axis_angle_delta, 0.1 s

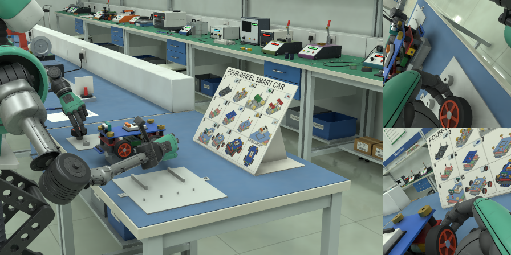R 516 -71 61, 6 94 -32, 98 0 17, 50, tips 12 11 124, 23 76 125, 5 76 124, -10 43 56, -22 41 51. L 353 294 41, 34 0 -94, 3 100 1, 51, tips 14 -11 125, 24 -78 126, 6 -77 125, -10 -40 59, -21 -40 54. Base. Camera -132 -1623 583, 43 86 -27, 89 -45 -1

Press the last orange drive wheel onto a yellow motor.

right position: -0.3 1.8 -0.4; rotation: 0.44 0.40 0.80 0.4; gripper: 3.5; thumb: 0.9 5.2 -1.9; index: -0.2 -2.6 -0.7; middle: 0.0 -2.4 -0.8; ring: 0.0 0.0 0.0; little: 0.1 0.0 0.0
left position: 0.0 0.2 0.8; rotation: -0.98 0.17 -0.06 0.5; gripper: 3.7; thumb: 0.2 -1.3 -0.1; index: -0.1 0.5 -0.1; middle: 0.1 0.5 -0.1; ring: 0.0 -0.1 -0.1; little: 0.0 -0.1 -0.2
